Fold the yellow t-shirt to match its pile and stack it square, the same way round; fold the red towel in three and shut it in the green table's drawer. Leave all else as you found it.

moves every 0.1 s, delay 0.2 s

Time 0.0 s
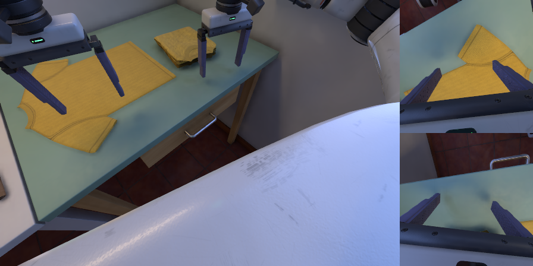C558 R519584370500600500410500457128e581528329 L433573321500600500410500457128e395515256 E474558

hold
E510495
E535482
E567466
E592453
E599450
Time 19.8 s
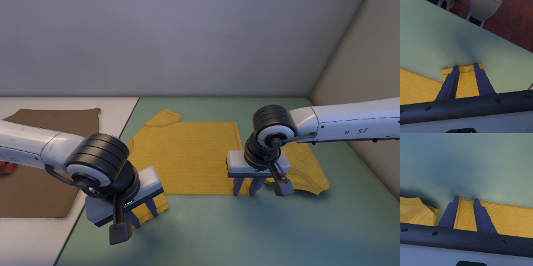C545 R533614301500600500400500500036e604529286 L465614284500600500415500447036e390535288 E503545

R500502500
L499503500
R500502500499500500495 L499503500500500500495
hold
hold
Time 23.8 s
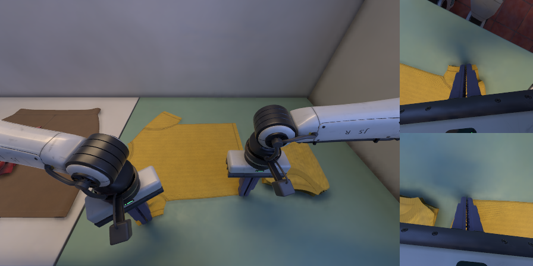C545 R533614301500600500400500501003e604529286 L465614284500600500415500447003e390535288 E503545

R500494503497500500500 L500486507498505499500
R500493504498500500500 L500486508498506499500
R500493505498499500500 L500485510499506500500
R499492505497500500500 L500485511498506500500
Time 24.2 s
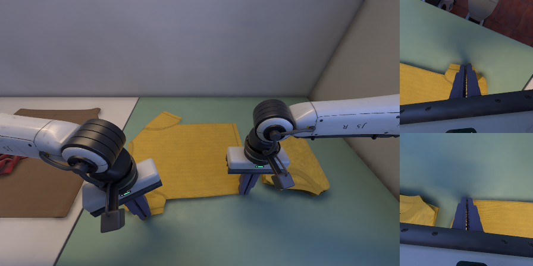C545 R533612302500600496400500501003e604528286 L465608286502600497411500454003e389532287 E503545

R500492506497500500500 L500485512498506499500
R500493506497500500500 L500485513498507499500
R499492506497500500500 L500485514498507499500
R500492507497500499500 L500485516498507499500
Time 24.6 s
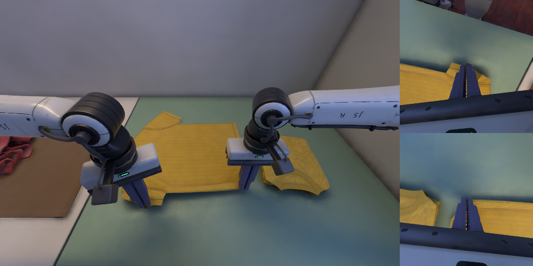C545 R533609304500600492400500500003e603528286 L465602290502600494408500461003e389530286 E503545

R500493508497500499500 L500485517498507499500
R499493508497500500500 L501485518498508499500
R499493509497500500500 L500486519498508499500
R500493509497500500500 L500486520498508499500e506493504
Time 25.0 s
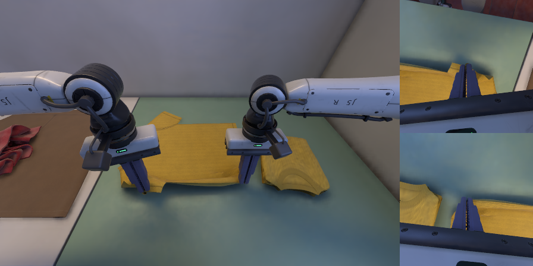C545 R533605307501599487400501500003e601527287 L465595297503600491404501472003e389528287 E503545

R500493509497500500500 L500487521497508499500
R499494509496500500500 L501489522498508499500
R499495510496500500500 L501491523498508499500
R499496511496500500500 L500496524498508499500
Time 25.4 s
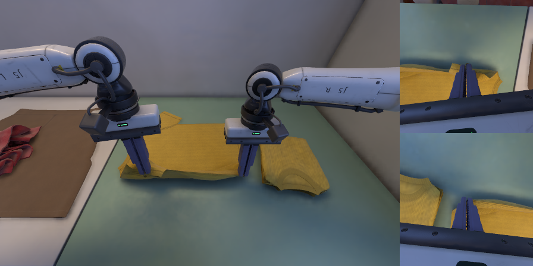C545 R532602311500598483400500500003e598526289 L465589306504599486401501484003e392526289 E503545

R499498511497500500500 L500501525498508499500
R499500511497500500500 L500505525498509499500
R499502512497499500500 L500508524498509499500
R500504512497500500500 L500510522498508499500
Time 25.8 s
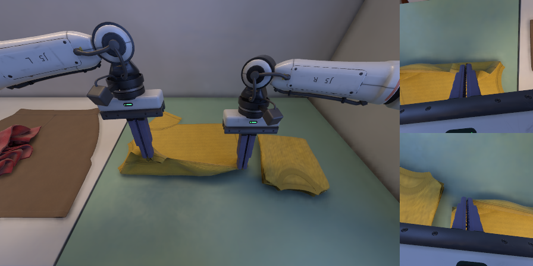C545 R532600316500597476400500500003e594527291 L465587317503598482400503496003e397526293 E503545

R500505510497500500500 L500512521498507498500
R500505510497500500500 L500513520499507499500
R499506509497500500500 L500513520499508499500
R499507508497500500500 L501513518498508499500
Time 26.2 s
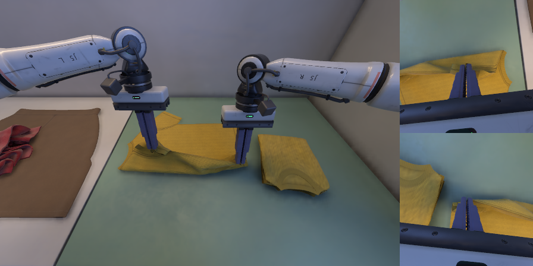C545 R532602321500596471400500500003e588530294 L465592328503597477401506510003e405530298 E503545

R499507508497500500500 L501514517498507499500
R500506508497500500500 L500515515499507499500
R500506507498500500500 L500515514499506499500
R499506506498500500500 L500514513499506499500
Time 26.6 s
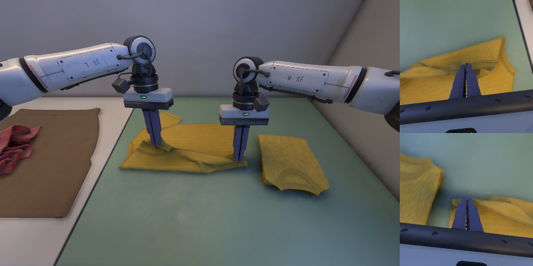C545 R531604325500594466400500500003e585532295 L465597335502596473402507520003e411533300 E503545

R500507506498500500500 L500514511499506499500
R500507505498500500500 L500514509499506499500
R500507503498499500500 L500514508499505499500
R500506503498500500500 L500513506499505499500
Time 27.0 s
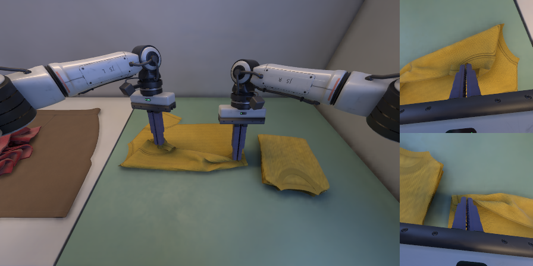C545 R531608328500593462400500500003e579535297 L465604341501596471405510530003e418537303 E503545

R500505502498500500500 L500512504499504500500
R500504501 L500508502500502500500
L500502501500501500500
hold
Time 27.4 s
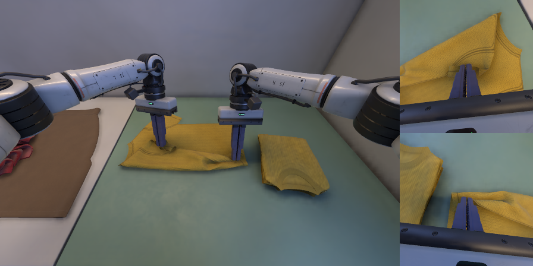C545 R531610329500591459400500500003e577537298 L465609343500595469407511535003e422539304 E503545

hold
R500497500499500500500 L500494499500499500500
R500494500 L500488498499498500500
R500492500499500500500 L499485497498498501500
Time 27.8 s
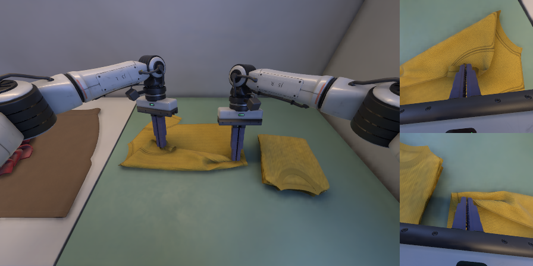C545 R531610329500591459400500500003e577537298 L465610344499595469407511536003e422540304 E503545

R501492499498500500500 L499484495498497501500
R501492498498500500500 L500483494498497501500
R500492498498500500500 L499483493498497501500e497489499
R500492498498500500500 L499483491498497501500
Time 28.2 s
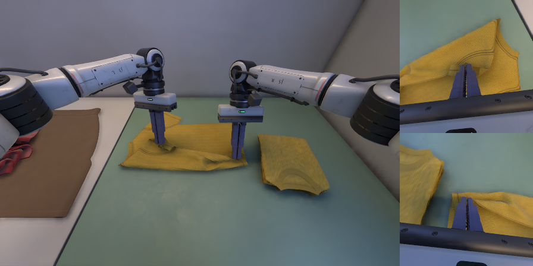C545 R531607329500590457400500500003e576536298 L465603342500594467406511532003e421536304 E503545

R500492497497500500500 L498483491498496501500
R501492497 L498484489497496501500
R501493497498500500500 L499485488496497501500
R501494495497500500500 L499485485496497501500
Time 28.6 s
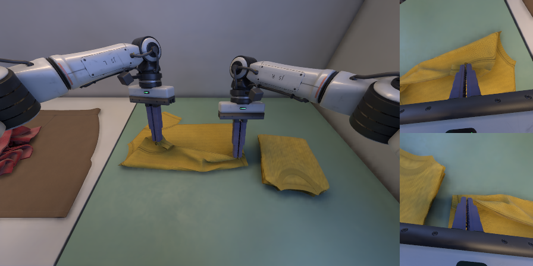C545 R531604328500589454400500500003e575535298 L465596339500593464404510527003e419533303 E503545

R500494493496500500500 L498485482496497502500
R500494491496500500500 L498485479496497502500e491488496
R500495490496500499500e502496499 L498486478496497501500e490484495
R501496490496500500500 L499490478495497501500e490486494
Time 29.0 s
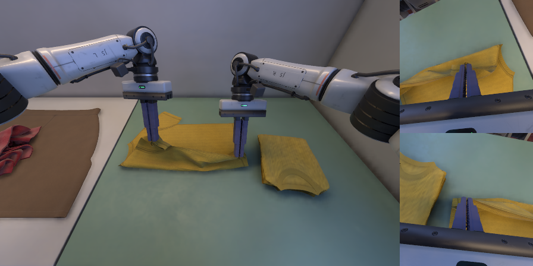C545 R532601325500587450400500500003e575535298 L464590332500591459403509521003e416531302 E503545

R500497490496500500500 L498494479495497501500e491490495
R500501488496500500500 L498498479495498501500e490496495
R500503487496500500500 L498501479496499500500e490500496
R500504488496500500500 L499503481496500500500
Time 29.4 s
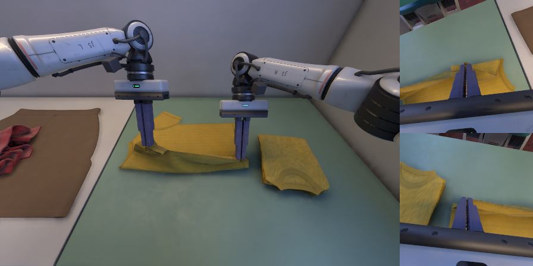C545 R532599321500584445400500500003e576534298 L463585322500589454402509516003e411524300 E503545

R500504489495500500500 L499503484496500500500
R500504493496500500500 L499504489496500500500
R500504497497500500500 L499504495497501499500
R500503499497500500500 L500504500497502499500
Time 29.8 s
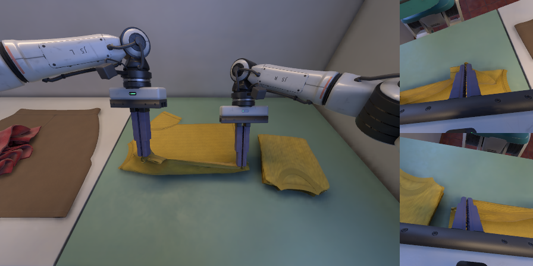C545 R532600316500580440400500500003e578536298 L463586314500586449402509515003e407525298 E503545

R500503500497500500500 L500504503497502499500
R500503502497500500500 L500504505497502499500
R500502503498500500500 L500504507497502499500
R500501505498500500500 L500504509498502499500
